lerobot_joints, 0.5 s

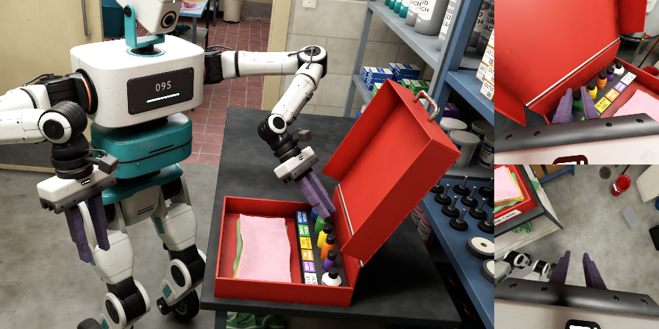R joints 106 73 -90 112 -84 94 27, 434 -351 177, 17 3 -98, 21 -98 0, 32. L joints 104 42 -117 118 -141 72 101, 581 209 107, 74 14 -65, 18 -98 0, 21. Torso joints 325. Base. Camera 1078 -620 780, -60 62 -51, 68 73 9
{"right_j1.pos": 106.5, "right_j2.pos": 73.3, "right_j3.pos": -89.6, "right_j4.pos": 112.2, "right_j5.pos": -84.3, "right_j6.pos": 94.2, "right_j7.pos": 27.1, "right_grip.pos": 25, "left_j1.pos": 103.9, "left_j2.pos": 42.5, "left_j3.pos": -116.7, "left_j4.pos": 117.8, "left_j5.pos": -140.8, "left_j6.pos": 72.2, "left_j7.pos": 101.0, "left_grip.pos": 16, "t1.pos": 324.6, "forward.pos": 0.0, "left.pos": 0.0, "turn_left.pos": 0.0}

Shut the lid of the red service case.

{"right_j1.pos": 106.5, "right_j2.pos": 73.4, "right_j3.pos": -89.6, "right_j4.pos": 112.3, "right_j5.pos": -84.3, "right_j6.pos": 94.2, "right_j7.pos": 27.1, "right_grip.pos": 25, "left_j1.pos": 105.8, "left_j2.pos": 42.7, "left_j3.pos": -117.3, "left_j4.pos": 119.5, "left_j5.pos": -139.6, "left_j6.pos": 72.8, "left_j7.pos": 101.6, "left_grip.pos": 28, "t1.pos": 324.4, "forward.pos": -0.1, "left.pos": 0.1, "turn_left.pos": 0.0}
